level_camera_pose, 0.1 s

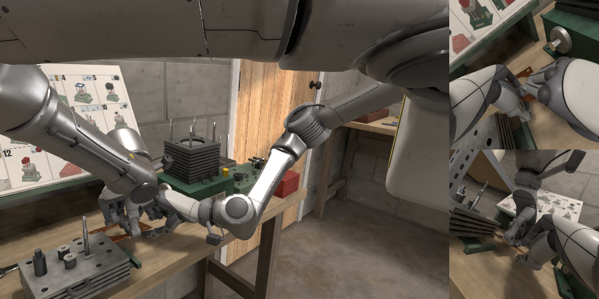R -171 389 609, -72 69 7, -66 -72 24, 12, tips 15 31 134, 17 70 135, 7 47 80, -11 44 72. L -196 397 592, 20 98 -8, 68 -20 -71, 5, tips 17 -35 122, 19 -65 124, 7 -48 69, -11 -46 62. Base. Camera 422, 2 29 96, 100 -6 0
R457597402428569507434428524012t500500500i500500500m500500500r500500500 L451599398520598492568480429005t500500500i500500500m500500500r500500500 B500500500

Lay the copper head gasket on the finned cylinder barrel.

R455597403428569507434428524012i500501500m500500501 L451599398520598492568480429000t499495499i501505498
